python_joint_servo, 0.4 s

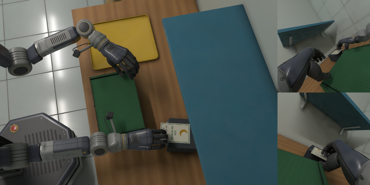R joints -28 20 36 71 -37 -4 34, 681 -202 81, 73 -1 -68, 67 -20 72, 26, tips 15 27 124, 21 67 125, 4 68 125, -12 68 122, -28 70 109. L joints 0 29 7 71 70 -65 -68, 612 51 139, 33 -59 -74, -49 56 -67, 54, tips 15 -12 125, 21 -81 126, 4 -81 125, -13 -82 122, -27 -84 110. Torso joints 600. Base. Camera 543 -450 1258, 8 35 -93, 97 -25 -1
right.servo_j([-0.489, 0.344, 0.622, 1.245, -0.646, -0.074, 0.598])
right.gripper.move(0.026)
right.move_thumb(0.015, 0.027, 0.124)
right.move_index(0.021, 0.067, 0.125)
right.move_middle(0.004, 0.068, 0.125)
right.move_ring(-0.012, 0.068, 0.122)
right.move_little(-0.028, 0.070, 0.109)
left.servo_j([0.007, 0.499, 0.115, 1.240, 1.222, -1.129, -1.187])
left.gripper.move(0.054)
left.move_thumb(0.015, -0.012, 0.125)
left.move_index(0.021, -0.081, 0.126)
left.move_middle(0.004, -0.081, 0.125)
left.move_ring(-0.013, -0.082, 0.122)
left.move_little(-0.027, -0.084, 0.110)
torso.move(0.600)
base.move(0.000, 0.000, 0.000)

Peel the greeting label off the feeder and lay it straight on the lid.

right.servo_j([-0.430, 0.374, 0.577, 1.197, -0.636, -0.060, 0.583])
right.gripper.move(0.015)
right.move_thumb(0.015, 0.032, 0.124)
right.move_index(0.021, 0.062, 0.125)
right.move_middle(0.004, 0.062, 0.125)
right.move_ring(-0.012, 0.061, 0.122)
right.move_little(-0.027, 0.064, 0.109)
left.servo_j([0.007, 0.498, 0.115, 1.241, 1.222, -1.129, -1.187])
left.move_thumb(0.015, -0.013, 0.125)
left.move_little(-0.027, -0.083, 0.109)
